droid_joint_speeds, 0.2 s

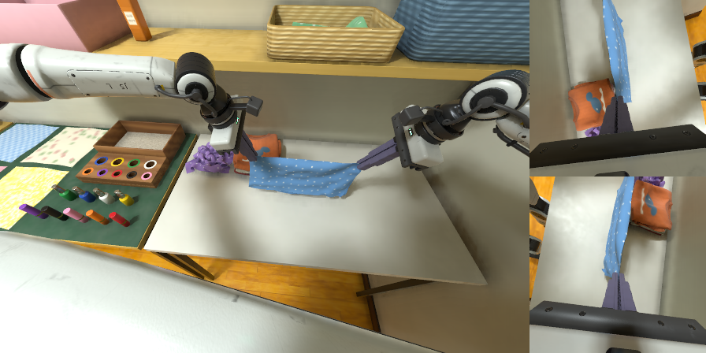R joints 76 48 -70 98 -95 78 -53, 536 -171 989, 22 33 -92, 95 14 27, 2. L joints 103 49 -104 114 -94 62 -18, 492 143 989, 29 -24 -93, -95 -13 -27, 2. Torso joints 399. Base. Head 14 52. Camera 143 18 1361, 60 15 -79, 24 -97 0

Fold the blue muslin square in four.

[-0.14, 0.00, -0.04, -0.01, -0.25, -0.30, -0.06, 0.99, -0.13, 0.00, -0.08, 0.01, -0.43, -0.20, 0.11, 1.00, 0.000, 0.000, 0.000, 0.00, 0.00, 0.00]
